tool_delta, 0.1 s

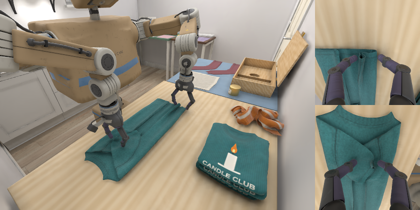R -165 426 384, -4 100 3, -82 -5 58, 50, tips 0 -34 146, 0 33 147. L 119 436 626, -4 100 3, 82 5 -57, 50, tips 0 34 146, 0 -33 147. Base. Camera 468, -1 57 82, 100 1 0

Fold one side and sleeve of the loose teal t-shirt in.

R501499499493500500499t500500500i500500500 L500501499507500500500t500501501i500500500 B500500500
